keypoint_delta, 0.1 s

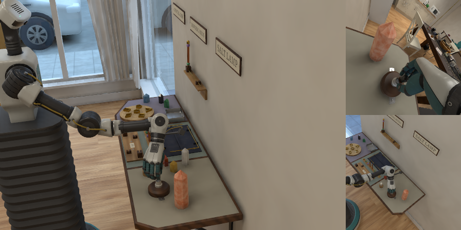R -103 962 1377, 1 100 0, -28 0 -96, 25, tips 16 27 125, 21 66 126, 4 68 125, -12 68 122, -28 70 109. Base. Camera 1049, -2 44 90, 100 4 0

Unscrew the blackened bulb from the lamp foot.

R501500499504500490494499511t500505500i500496500m500495500r500495500l500495500 B500500500
